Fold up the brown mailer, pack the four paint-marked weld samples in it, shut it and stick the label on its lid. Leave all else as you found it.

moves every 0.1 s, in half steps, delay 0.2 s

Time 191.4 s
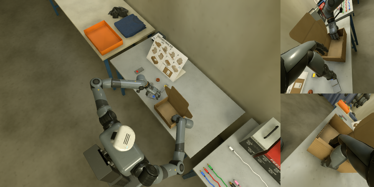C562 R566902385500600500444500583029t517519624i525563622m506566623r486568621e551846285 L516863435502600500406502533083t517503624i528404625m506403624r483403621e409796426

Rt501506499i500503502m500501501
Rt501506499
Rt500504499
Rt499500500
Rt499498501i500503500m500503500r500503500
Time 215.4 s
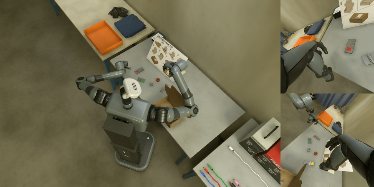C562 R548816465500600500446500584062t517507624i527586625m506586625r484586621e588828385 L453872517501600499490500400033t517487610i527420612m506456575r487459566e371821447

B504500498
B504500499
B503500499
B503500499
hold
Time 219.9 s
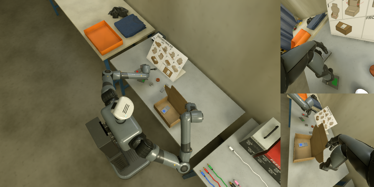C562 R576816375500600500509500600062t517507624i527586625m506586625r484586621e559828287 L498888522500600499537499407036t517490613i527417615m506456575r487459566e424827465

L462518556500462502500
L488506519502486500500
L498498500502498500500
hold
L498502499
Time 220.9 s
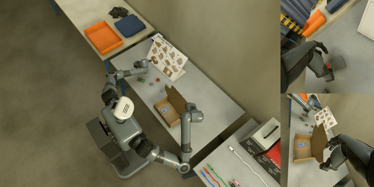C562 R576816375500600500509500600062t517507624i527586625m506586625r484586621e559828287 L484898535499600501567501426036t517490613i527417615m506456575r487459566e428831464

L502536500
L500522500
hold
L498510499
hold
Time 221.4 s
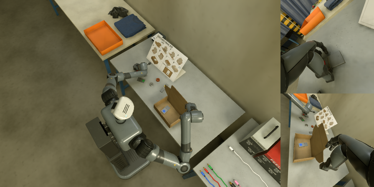C562 R576816374500600500509500600062t517507624i527586625m506586625r484586621e559828287 L483905535500600501567501426037t517490613i527417615m506456575r487459566e430833462

Li500503496
Lt500499500i500505494
Li500505495
L498508500i500504498
Li500504499
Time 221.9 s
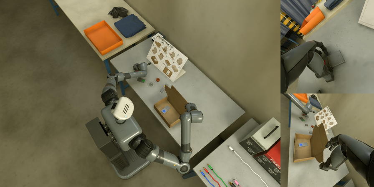C562 R576816374500600500509500600062t517507624i527586625m506586625r484586621e559828287 L483905535500600501567501426034t517490613i527422609m506456575r487459566e430834462

Li500505500
Li500505500
Li500505500
Li500505500
Li500505500
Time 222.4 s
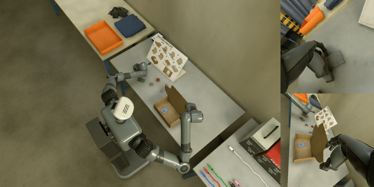C562 R576816375500600500509500600062t517507624i527586625m506586625r484586621e559828287 L483905535500600501567501426031t517490612i526429609m506456575r487459566e430834462

Li500505500
Lt500496499i500502499
Lt500493499i500503498m500500498r500500499
L498510500m500500497r500500497
L498510500t501493498i500505498
Lm500500497r500500497
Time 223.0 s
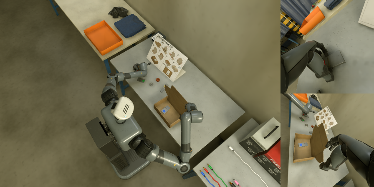C562 R576816375500600500509500600062t517507624i527586625m506586625r484586621e559828287 L483906535500600501567501426028t517489612i526433608m506456573r487459565e430834462

L498510500t501493499i500506498m500500497r500500497
hold
Lt501492499i500508498m500500497r500499498
hold
Lt501491499i499509497m500500497r500499498
L496506501t501490499
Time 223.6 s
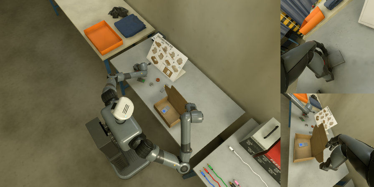C562 R576816374500600500509500600062t517507624i527586625m506586625r484586621e559828287 L484906535500600501567501426027t517488611i526432608m506456568r487459561e430834462

L496500501
L496492501t501488498i499511496m500499498r500500498
L498482500e492486508
L500468500
L500458500
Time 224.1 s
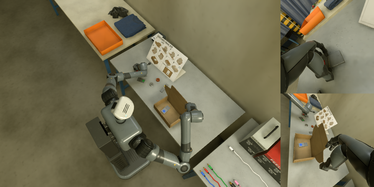C562 R576816375500600500509500600062t517507624i527586625m506586625r484586621e559828287 L483905535500600501567501426027t517487611i526432610m506455565r487458558e429833463

L500448498i499512494m500500499r500499499
L500442500
L500458500
L500482500
hold
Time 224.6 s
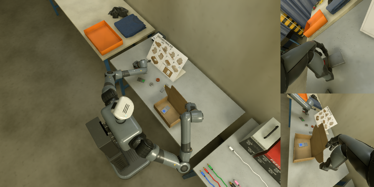C562 R576816375500600500509500600062t517507624i527586625m506586625r484586621e559828287 L483893535500600501567501426026t517486611i526432610m506455564r486457557e426828465

hold
hold
hold
L500494498
hold
L500496498
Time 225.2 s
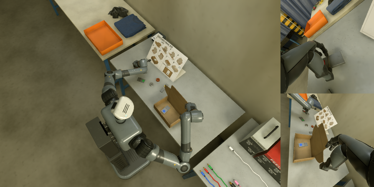C562 R576816375500600500509500600062t517507624i527586625m506586625r484586621e559828287 L483893535499600501567501426026t517486611i526432610m506455564r486457557e426828465

hold
hold
L506462482500510498500
L513432460500522498500
L520442428500540500500e441464501
L527472397500556500500e435468495
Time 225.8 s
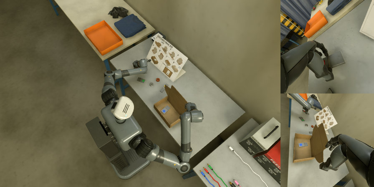C562 R576816375500600500509500600062t517507624i527586625m506586625r484586621e559828287 L484888533500600501563500422026t517486611i526432610m506455564r486457557e421825465

L533488384500566500500e439468492
L536492381498568500500e449470491
L536492383498566500500e462468495
L536492383498566500500i499513493
L536490383498566500500
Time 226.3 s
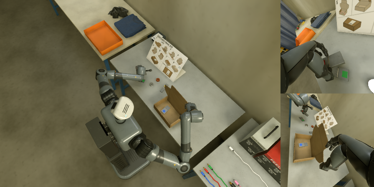C562 R576816375500600500509500600062t517507624i527586625m506586625r484586621e559828287 L492882505500600501514501401026t517486611i526432610m506455564r486457557e406817464

L536490383498566499500
L538490382498568499500e489484498
L541490384500568498500e500488502
L548490388500568498500
L556490395498568500500
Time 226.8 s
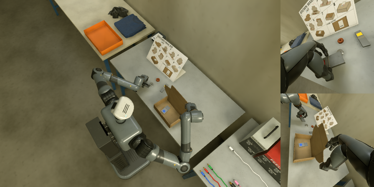C562 R576816375500600500509500600062t517507624i527586625m506586625r484586621e559828287 L503880474500600501454500411026t517486611i526432610m506455564r486457557e403813463

L568490402498566500500
L575490407498566499500
L581490407498568499500
L584490411500568498500e577528513
L586490410500566498500e590522514
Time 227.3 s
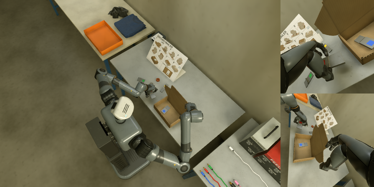C562 R576816375500600500509500600062t517507624i527586625m506586625r484586621e559828287 L519878447500600501411500455026t517486611i526432610m506455564r486457557e414821465

L586490410498568499500
L586490410498568499500
L584488411500566498500
L584488409500566500500
L582492413498564500500
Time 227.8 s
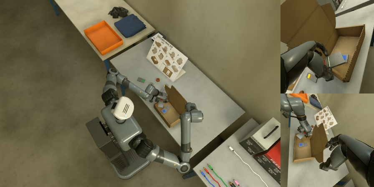C562 R576816375500600500509500600062t517507624i527586625m506586625r484586621e559828287 L542877423500600500401500515026t517486611i526432610m506455564r486457557e440825467

L568516429498554499500
L547538448498538499500t502489499i499513492
L524530472500520498500
hold
hold
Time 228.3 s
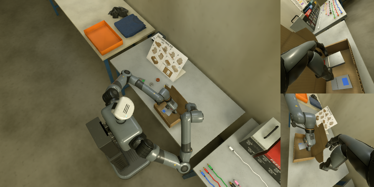C562 R577816375500600500509500600062t517507624i527586625m506586625r484586621e559828287 L559881405499600500419499558026t517487612i526432610m506455564r486457557e463826462

hold
L505536497498502499500
L509572496
L505582497
L502572500
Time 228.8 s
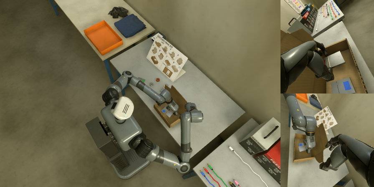C562 R576816375500600500509500600062t517507624i527586625m506586625r484586621e559828287 L560887404500600500420500560027t517487612i526433609m506455564r486457557e463830460

L500560500
L498548499
L500536498
L500528498
L498518500
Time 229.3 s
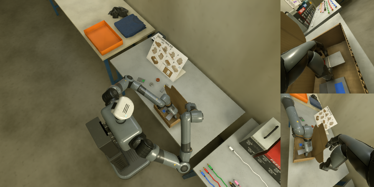C562 R576816375500600500509500600062t517507624i527586625m506586625r484586621e559828287 L561904404500600499420501560027t517488612i526433609m506455564r486457557e463836455

Lt502486498i499511496
hold
hold
L498510500t501490499i499508497
L498502500t501496500i500503499
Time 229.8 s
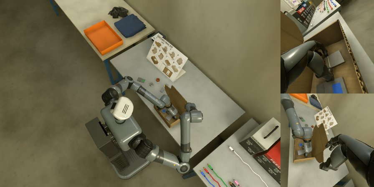C562 R576816375500600500509500600062t517507624i527586625m506586625r484586621e559828287 L561905404501600500420501560028t517488612i526433607m506455564r486457557e464836455

L498498500t500501501i500499500
L498494500t500502502i500499500e501490506
L498484500i500498500
L498468500t500502504i500498500
L500436500t500504506i501492500m500501503r500501502
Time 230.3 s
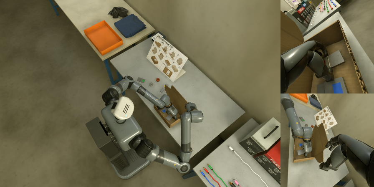C562 R576816375500600500509500600062t517507624i527586625m506586625r484586621e559828287 L561904404500600499420501560030t517490613i526432608m506455564r486457557e464835456

L500404500t500502503i501489505m500501507r500502506
L500390500t500500499m500502507r500503507
L500396500t500497496i500495504m500500506r500501506
L500436500t500497496i500498501m500500505r500500504
L498478500t500497495r500500503
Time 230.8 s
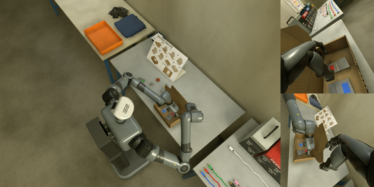C562 R576816375500600500509500600062t517507624i527586625m506586625r484586621e559828287 L561883404501600500420501560037t517492617i527420612m506457570r487460563e463826462

L500498500t500498497
hold
hold
hold
hold
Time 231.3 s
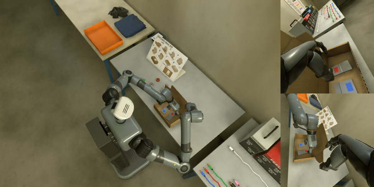C562 R576816375500600500509500600062t517507624i527586625m506586625r484586621e559828287 L561877404501600499420501560034t517488612i527419613m506457575r487460566e464824462

hold
L499502502
hold
L500500500
hold
L479488515t500495496i500505496
L443468546
L415454569500498500500i500504497
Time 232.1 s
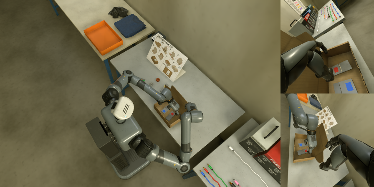C562 R576816375500600500509500600062t517507624i527586625m506586625r484586621e559828287 L559876405500600499420501560032t517487611i527420612m506457575r487460567e462824463

L407450575t500501500i500499500
L407450575500498502500t500499499i500501500e393428533
L410450572500498502500e394414522
L416450573500498502500t500498499e399410509
L429452574499498502500e407420497
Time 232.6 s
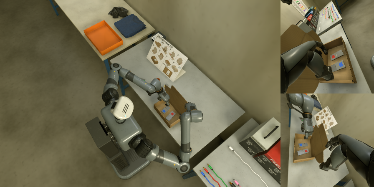C562 R576816375500600500509500600062t517507624i527586625m506586625r484586621e559828287 L536863424501600500419501558026t517483608i527424609m506457575r487460567e434807473

Re500498498 L449450580499496502500e432428491
L480450583
L515448589500498502500
L546450592500498502500
L564450592500498502500
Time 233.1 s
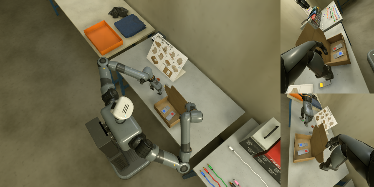C562 R576816375500600500509500600062t517507624i527586625m506586625r484586621e559828287 L526850446501600500417501556025t517483607i527425609m506457575r487460567e419791472

L569450595500498502500
L568454591500496500500
L567460587
L559480577502498500500e570506500
L547510559
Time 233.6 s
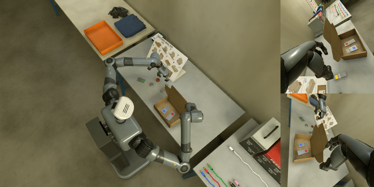C562 R576816375500600500509500600062t517507624i527586625m506586625r484586621e559828287 L544837470500600499416501554025t517483607i527425609m506457575r487460567e437797474

L532546542502498500500
L518580525
L505608513502498500500
L501622504
L500626500e504546491
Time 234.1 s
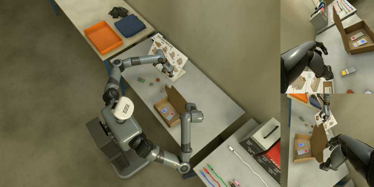C562 R576816375500600500509500600062t517507624i527586625m506586625r484586621e559828287 L551852481499600499416500554025t517483607i527425609m506457575r487460567e447804473

L500626498e507546488
L500626498e513550485
L500628498e518554479
L498598500e516542482
L500546500
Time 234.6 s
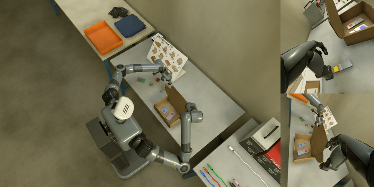C562 R576816375500600500509500600062t517507624i527586625m506586625r484586621e559828287 L551887481499600499416500554025t517483607i527425609m506457575r487460567e451818469

hold
hold
hold
hold
L497530497500502500500
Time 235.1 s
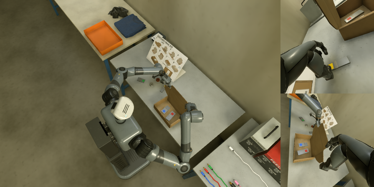C562 R576816375500600500509500600062t517507624i527586625m506586625r484586621e559828287 L551892481500600500416500554025t517483607i527425609m506457575r487460567e452820468

L494558493500504500500
L494560493500504500500
L498544499
L500536498
L500532498
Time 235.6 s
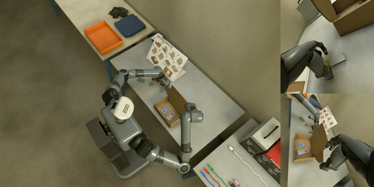C562 R576816375500600500509500600062t517507624i527586625m506586625r484586621e559828287 L550904480500600500417500555025t517483607i527425609m506457575r487460567e455825465

L498520500
hold
L498508500
Lt500500501
Lt500498501i500502501
L498506500t500496501i500504501
L498504500t500495501
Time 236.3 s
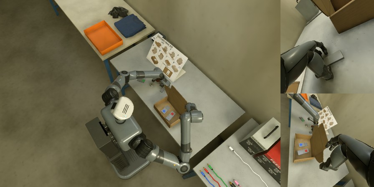C562 R576816375500600500509500600062t517507624i527586625m506586625r484586621e559828287 L551907479500600500417500555025t517482607i527425608m506457575r487460567e457827463

Lt500496500i500505500
Lt500502500i500505500
Li500505500
Li500504500
Li500504500
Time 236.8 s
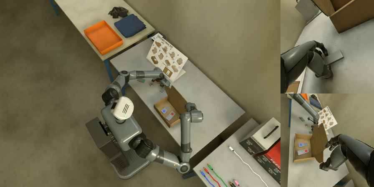C562 R576816375500600500509500600062t517507624i527586625m506586625r484586621e559828287 L551907479500600500417500555019t517480607i526433608m506457575r487460567e456827463

Li500504501
Li500504501
Li500504500
L496500501t500497500i500502499
L497494503t501492499i500505497m500500497r500500497
L499486502t501489497i500508495
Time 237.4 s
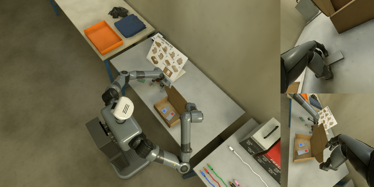C562 R576816375500600500509500600062t517507624i527586625m506586625r484586621e559828287 L551907479500600500417500555018t517482607i525438609m506457575r487460567e456827463

L500476500m500500497r500500497
L501466498t501490497i499513494m500500497r500500497
L500458498t501492497m500500497r500500497e487478513
L500448500m500500497r500500497e485472516
L500444502m500500497r500500497e487472515
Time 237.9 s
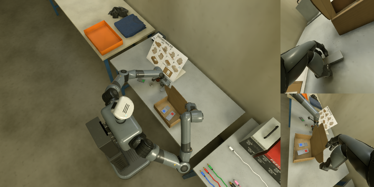C562 R576816375500600500509500600062t517507624i527586625m506586625r484586621e559828287 L550902479500600500417500555013t517476608i525436610m506456570r487460562e454824466

L500462500
Lm500500497r500499498
hold
hold
L497448497m500499498r500499499
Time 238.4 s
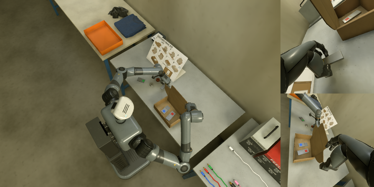C562 R576816375500600500509500600062t517507624i527586625m506586625r484586621e559828287 L550893480500600500417500555013t517476608i525436610m506456565r487459558e452820468

L492396494
L486370491
L476374487500502500500r500499499e459440520
L474376485e463438517
L476378485
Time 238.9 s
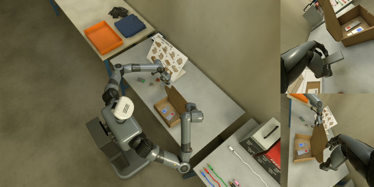C562 R576816375500600500509500600062t517507624i527586625m506586625r484586621e559828287 L547870478500600500417500556013t517476608i525436610m506455564r487458557e444810472

L476380485
L475386481
L473412471
L470446460
L465488447
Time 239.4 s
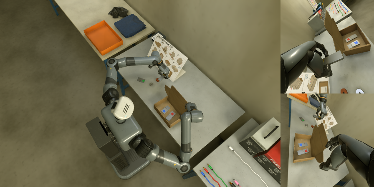C562 R576816375500600500509500600062t517507624i527586625m506586625r484586621e559828287 L541841473500600500417500556013t517476608i525436610m506455564r486457556e435797474

L462524435500502500500e456484496
L462552425500504500500e460490495
L465568418498504500500
L476576415
L495574417498502500500
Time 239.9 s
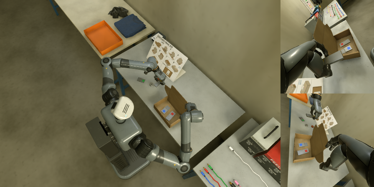C562 R576816375500600500509500600062t517507624i527586625m506586625r484586621e559828287 L531849455500600500418500558013t517476608i525436610m506455564r486457556e424794473

L518572418500504500500
L537570420
L551570418500502500500
L559568419500502500500
L561568418500502498500
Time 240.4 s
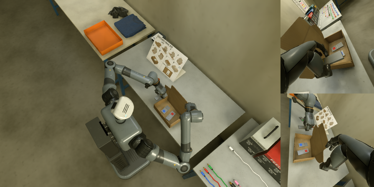C562 R576816375500600500509500600062t517507624i527586625m506586625r484586621e559828287 L537869433499600500419500559013t517476608i525436610m506455564r486457556e434809473

L557564425500502498500
L535538455
L513512485
hold
hold
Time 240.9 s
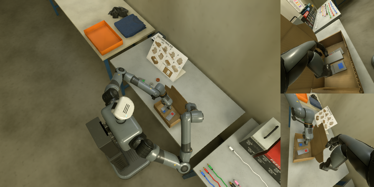C562 R577816375500600500509500600062t517507624i527586625m506586625r484586621e559828287 L548882418499600500420500561013t517476608i525436610m506455564r486457556e448822468

hold
hold
L502496501
Lt503493497
hold
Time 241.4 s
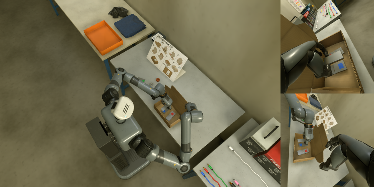C562 R576816375500600500509500600062t517507624i527586625m506586625r484586621e559828287 L548882418500600500420500560013t517476608i525436610m506455564r486457556e448822468

hold
L526512469
L550526439
L554534432502500500500
L546540442e555530465
